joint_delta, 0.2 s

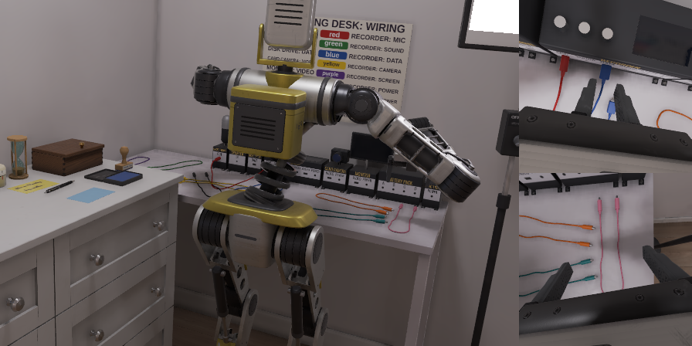R joints -8 58 6 132 53 -82 23, 384 -321 882, 46 8 -88, 17 -99 0, 110. L joints 88 33 -110 89 63 -57 67, 562 155 834, 43 -1 -90, -2 -100 0, 29. Torso joints 390. Base. Camera -1416 -510 1346, 90 35 -26, 38 -92 8

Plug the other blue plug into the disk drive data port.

R501500499500500500500500 L506509503572480467546500 B500500500
